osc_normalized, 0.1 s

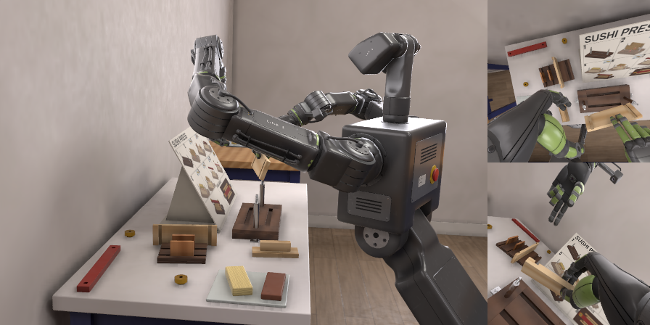R 414 3 220, 24 24 -94, 67 66 34, 7, tips 15 34 124, 24 56 126, 6 56 125, -10 42 56, -22 42 51. L 408 148 315, -38 -67 -64, -33 -55 77, 75, tips 15 -2 124, 24 -92 125, 6 -92 125, -10 -40 66, -22 -39 59. Base. Camera -461 1305 528, 57 -79 -21, -81 -59 2

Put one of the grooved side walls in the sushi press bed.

[-0.010, -0.049, -0.132, -0.090, 0.094, -0.087, 1.00, 0.000, 0.000, 0.000, 0.000, 0.000, 0.000, 0.000, 0.000, 0.000, 0.000, 0.000, 0.000, 0.000, 0.000, 0.000, 0.000, 0.003, 0.000, 0.000, 0.000, 0.000, -0.56, 0.000, 0.000, 0.000, 0.000, 0.000, 0.000, 0.000, 0.000, 0.000, 0.000, 0.000, 0.000, 0.000, 0.000, 0.000, 0.000, 0.000, 0.000]
